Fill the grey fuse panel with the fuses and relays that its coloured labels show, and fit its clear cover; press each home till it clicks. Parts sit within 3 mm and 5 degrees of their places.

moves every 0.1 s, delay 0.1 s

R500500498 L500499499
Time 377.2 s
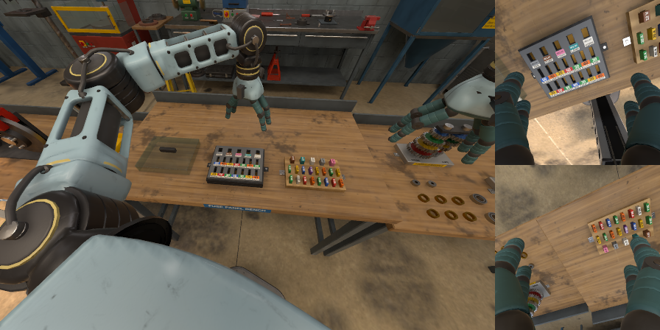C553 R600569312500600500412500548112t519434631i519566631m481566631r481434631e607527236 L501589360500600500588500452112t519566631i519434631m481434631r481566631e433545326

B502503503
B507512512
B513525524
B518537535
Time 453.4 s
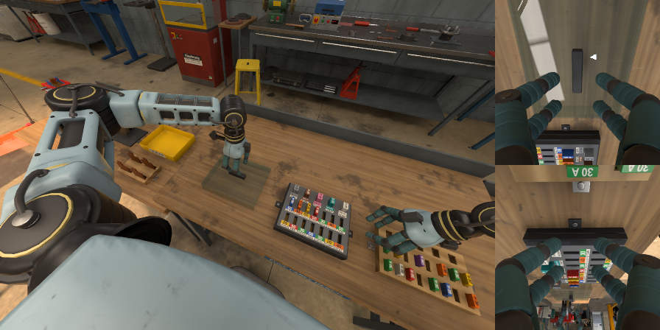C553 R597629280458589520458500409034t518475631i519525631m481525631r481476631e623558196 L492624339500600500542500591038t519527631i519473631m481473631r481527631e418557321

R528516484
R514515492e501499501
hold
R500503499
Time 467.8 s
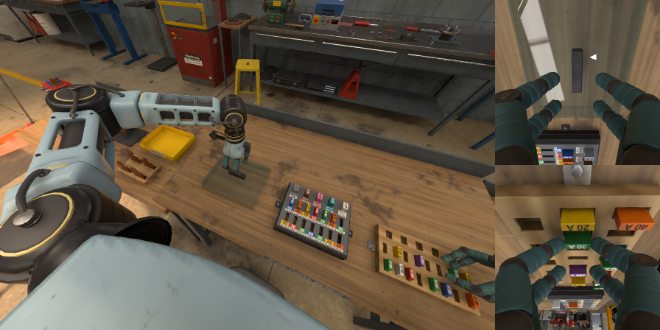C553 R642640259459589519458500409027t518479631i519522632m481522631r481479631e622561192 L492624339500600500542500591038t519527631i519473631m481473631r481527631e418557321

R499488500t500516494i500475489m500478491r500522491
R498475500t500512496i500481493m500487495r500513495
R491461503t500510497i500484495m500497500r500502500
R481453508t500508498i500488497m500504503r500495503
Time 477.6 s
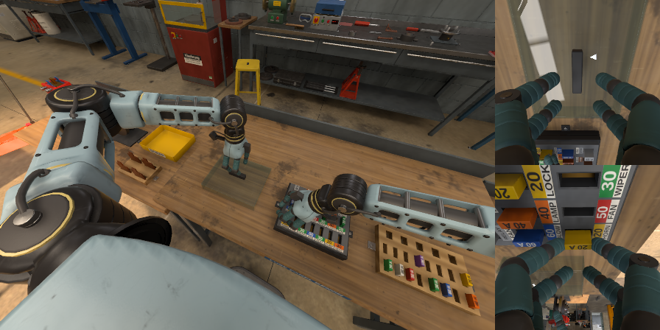C553 R531635299459589519458500409026t518480631i519522631m481515629r481486629e610560244 L492624339500600500542500591038t519527631i519473631m481473631r481527631e418557321

Rt500495500i500504500m500508501r500491501
R501495498m500506501
R501485498t500497500i500501500
R511478493m500503501r500497501
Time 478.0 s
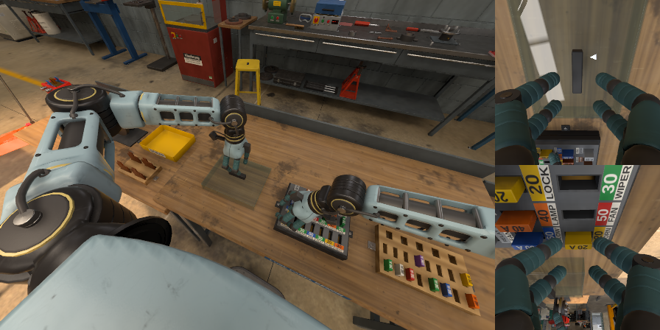C553 R532633299459589519458500409034t518475631i519525631m481523630r481477630e611559244 L492624339500600500542500591038t519527631i519473631m481473631r481527631e418557321

R528479485
R545486476r500498501e525490455 Le501500502
R554493471
R557497469m500501500
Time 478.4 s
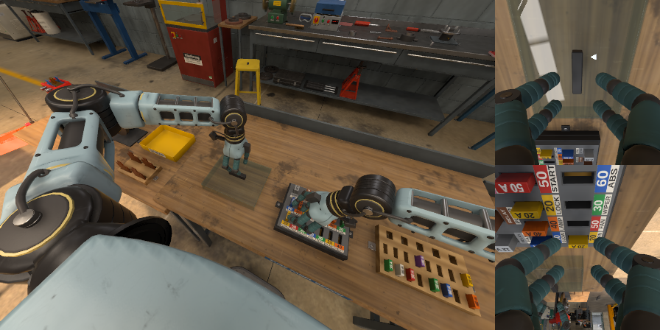C553 R544628293459589520458501409034t518475631i519525631m481524631r481475631e618556230 L492624339501600500542500591038t519527631i519473631m481473631r481527631e418557321

R558499469
R558500470
R558501470
R557501470
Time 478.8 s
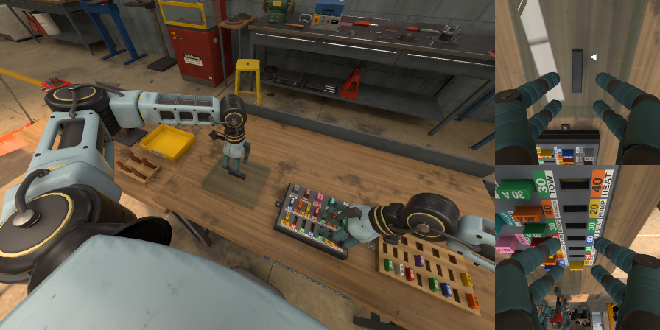C553 R567628282458589520458500409034t518475631i519525631m481525631r481475631e623557208 L492624339500600500542500591038t519527631i519473631m481473631r481527631e418557321

R557501469
R558500469
R558500469
R558500470
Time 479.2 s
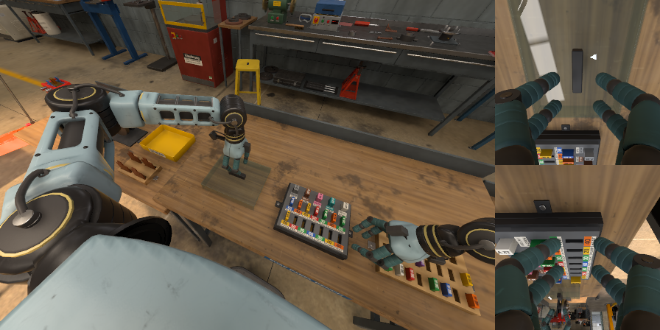C553 R585628273458589520458500409034t518475631i519525631m481525631r481475631e621558189 L492624339500600500542500591038t519527631i519473631m481473631r481527631e418557321

R558501470
R556503471
R554507472
R544512477
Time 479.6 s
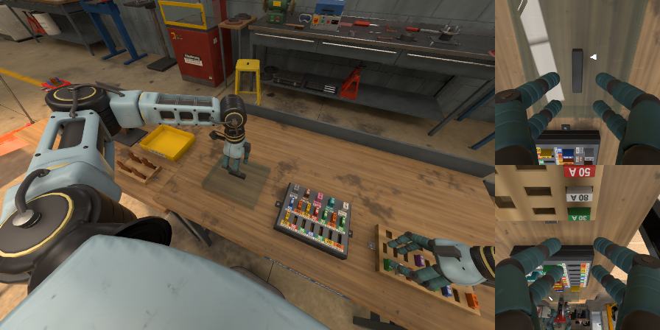C553 R607629262458589520458500409034t518475631i519525631m481525631r481475631e618559179 L492624339500600500542500591038t519527631i519473631m481473631r481527631e418557321

R528516484
R514515492
R505510497
hold
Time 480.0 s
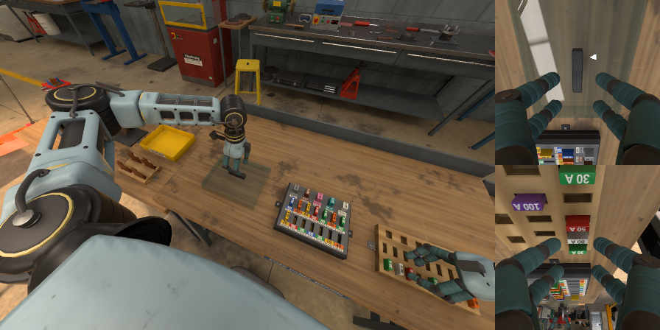C553 R612634259458589519458500409034t518475631i519525631m481525631r481475631e618559178 L492624339500600500542500591038t519527631i519473631m481473631r481527631e418557321

R499500499
hold
R499499499
hold
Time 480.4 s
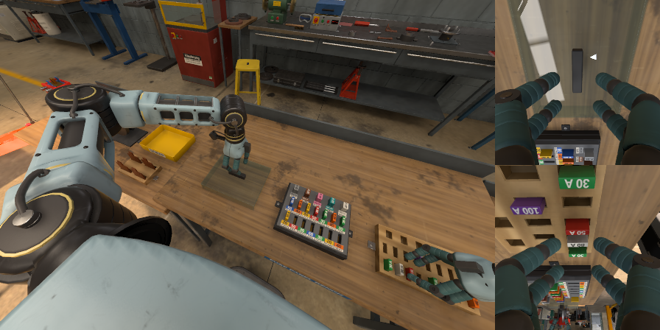C553 R612634259459589519458500409034t518475631i519525631m481525631r481475631e618559178 L492624339500600500542500591038t519527631i519473631m481473631r481527631e418557321

hold
R498499500
hold
hold
R499500500
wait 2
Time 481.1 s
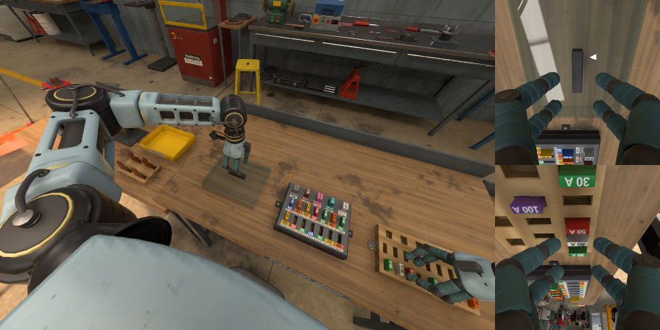C553 R612634259459589519458500409034t518475631i519525631m481525631r481475631e618559178 L492624339500600500542500591038t519527631i519473631m481473631r481527631e418557321

R499505500
R498511500
R498515499
R499514499t500505500i500495500m500495500r500505500
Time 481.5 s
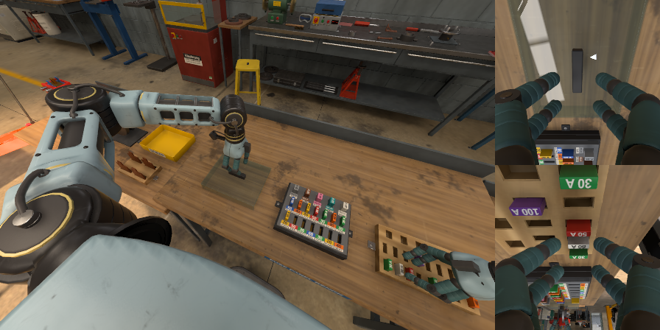C553 R612636259459589519458500409034t518475631i519525631m481525631r481475631e618560179 L492624339500600500542500591038t519527631i519473631m481473631r481527631e418557321

R499510499
R499506499t500502500i500498500m500499500r500501500
Rt500507498i500488497m500489497r500512497
R499499499t500512496i500480493m500481493r500520493
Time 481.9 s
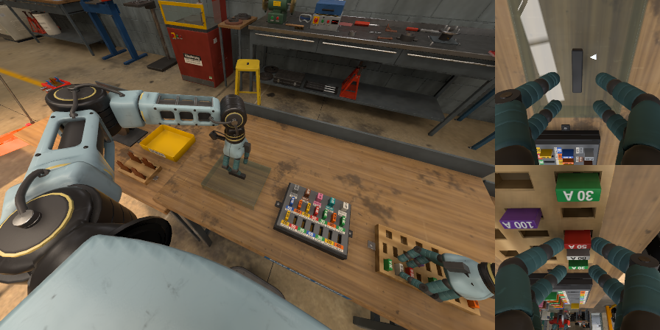C553 R612640259459589519458500409028t518478631i519522631m481521631r481479631e619560180 L492624339500600500542500591038t519527631i519473631m481473631r481527631e418557321

R499489499t500514495i500478491m500479492r500522491
R499477500i500480493m500487495r500513495
R493462503t500510497i500485495m500499500r500501500
R485454507t500507499i500489497m500503502r500497502
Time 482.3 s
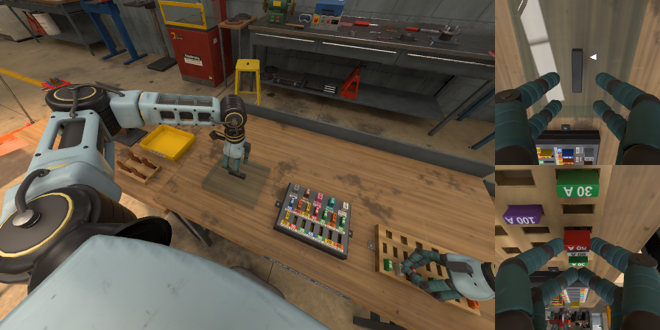C553 R611635259459589519458500409023t518480630i519520631m481507626r481494626e618559178 L492624339500600500542500591038t519527631i519473631m481473631r481527631e418557321

R469462514t500505499i500491497m500505502r500495502
R455477521t500504499i500493498m500506502r500494502
R445491527t500503499i500495499m500506502r500494502
R441497529i500496499m500506502r500494502
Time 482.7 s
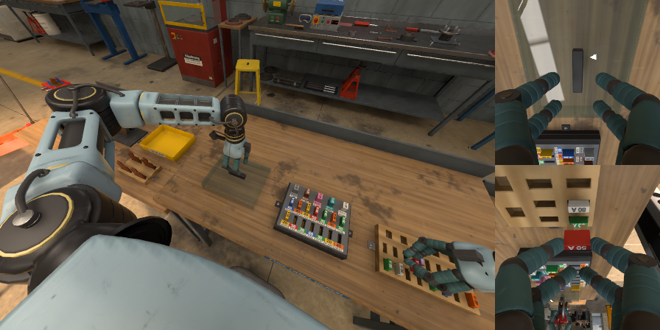C553 R598623266459589519458500409025t518479631i519520631m481512629r481488629e619558181 L492624339500600500542500591038t519527631i519473631m481473631r481527631e418557322

R440499529
R440499528t500502500i500497499m500504501r500496501
R440499528
R440499528
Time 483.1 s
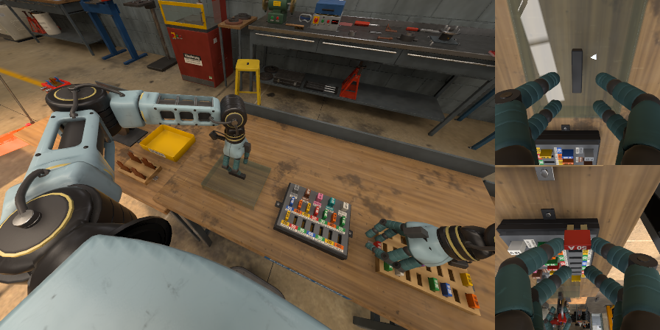C553 R580623275459590518458500409026t518479631i519521631m481517630r481484630e622559195 L492624339500600500542500591038t519527631i519473631m481473631r481527631e418557321

R440500528
R441500529
R441500529
R441500528e486473569 Le501500501
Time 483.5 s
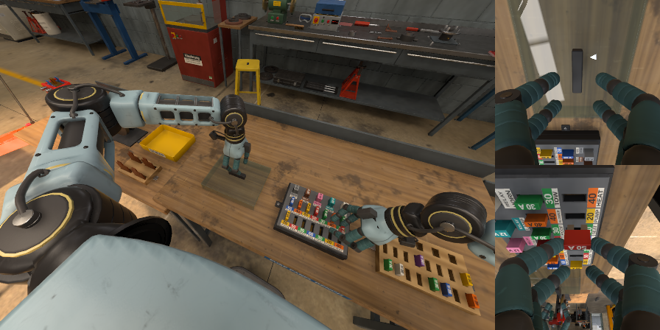C553 R560623286459589518458500409026t518479631i519521631m481517630r481483630e622560215 L492624339500600500542500591038t519527631i519473631m481473631r481527631e418557321

R443503527
R450508524
R464514516
R480517509
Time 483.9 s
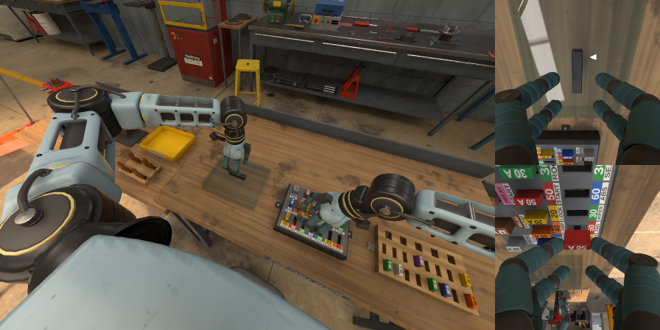C553 R541626295459589518458500409026t518479631i519521631m481518630r481483630e616555236 L492625339500600500542500591038t519527631i519473631m481473631r481527631e418558321

R494513503
R499507500
hold
hold
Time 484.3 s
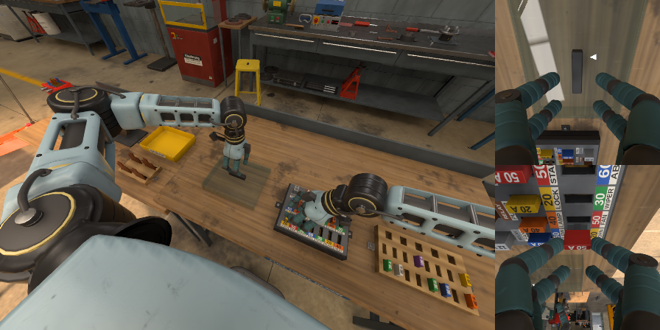C553 R537630297459589519458500409026t518479631i519521631m481518630r481483630e614557238 L492625339500600500542500591038t519527631i519473631m481473631r481527631e418558321

hold
hold
hold
R501500498
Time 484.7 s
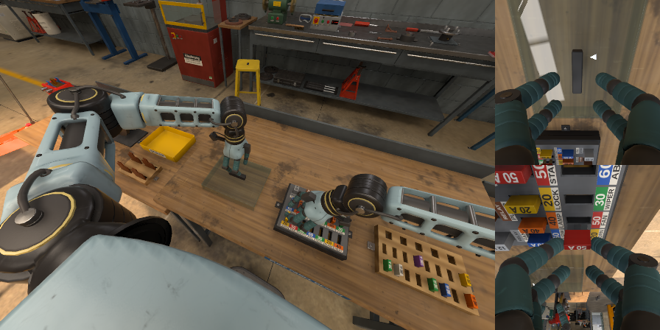C553 R537630297459589519458500409026t518479631i519521631m481518630r481483630e615557238 L492625339500600500542500591038t519527631i519473631m481473631r481527631e418558321

hold
hold
R500499498
hold
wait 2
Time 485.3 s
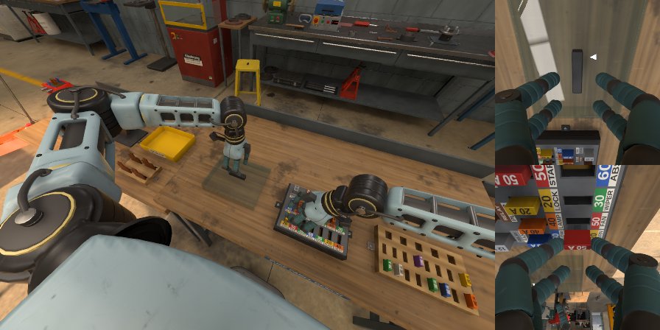C553 R537630296459589519458500409026t518479631i519521631m481518630r481483630e615557238 L492625339500600500542500591038t519527631i519473631m481473631r481527631e418558321

R500505499
R500511499
R500514499
R500513499i500498499
R500510498t500501500i500499500
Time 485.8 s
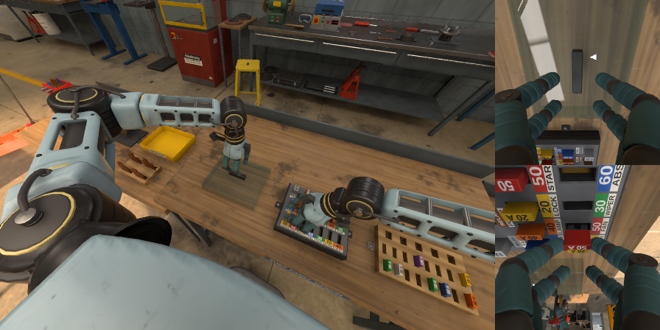C553 R538634297459589519458500409026t518479631i519521631m481518630r481483630e614559238 L492625339500600500542500591038t519527631i519473631m481473631r481527631e418558321

R500508498t500499500i500501500m500501500r500499500
Rt500496500i500503500m500504500r500496500
R500500499t500495500i500504500m500505500r500495500
R501489499t500497500i500503500r500495500
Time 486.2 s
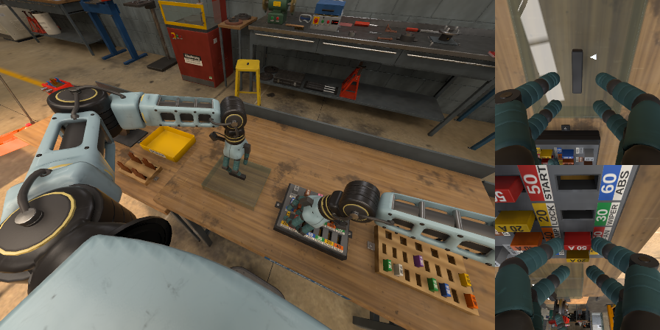C553 R537637296459589519458500409030t518477631i519523631m481519630r481481630e614560239 L492625339500600500542500591038t519527631i519473631m481473631r481527631e418558321

R505479497m500504501r500496501e504488494
R520478488r500497501e512486477 Le501501501
R537483479r500497501
R551490472r500498500
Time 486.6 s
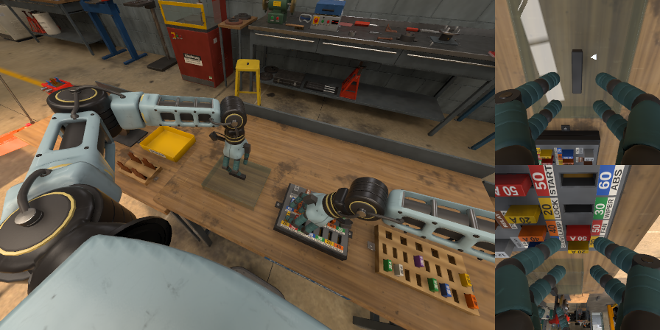C553 R542630294459589519458500409035t518475631i519525631m481524631r481477631e618556231 L492624339500600500542500591038t519527631i519473631m481473631r481527631e418557321

R557495469m500501500
R559498468
R559500468
R559500469
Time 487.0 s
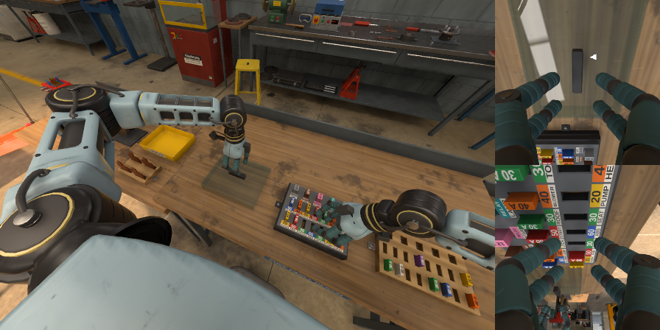C553 R563628283459589520458500409035t518475631i519525631m481525631r481475631e623556209 L492624339500600500542500591038t519527631i519473631m481473631r481527631e418557321

R559500469
R559500469
R559501468
R557505469
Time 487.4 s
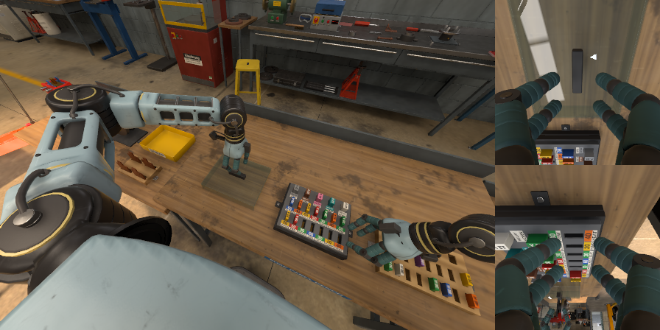C553 R584628273458589520458500409035t518475631i519525631m481525631r481475631e621558189 L492624339500600500542500591038t519527631i519473631m481473631r481527631e418557321

R551509472
R537514480
R522517488
R509513495
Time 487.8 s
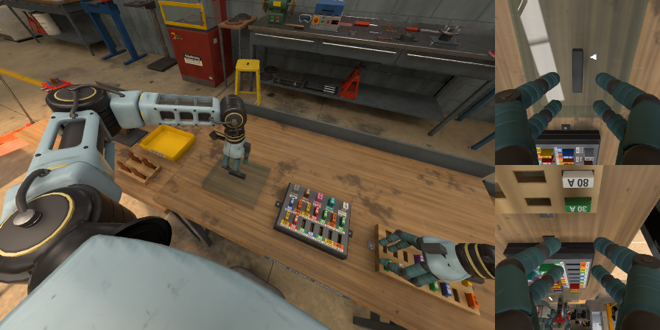C553 R598631266458589519458500409035t518475631i519525631m481525631r481475631e619559182 L492624339500600500542500591038t519527631i519473631m481473631r481527631e418557321

R502507498
hold
hold
hold
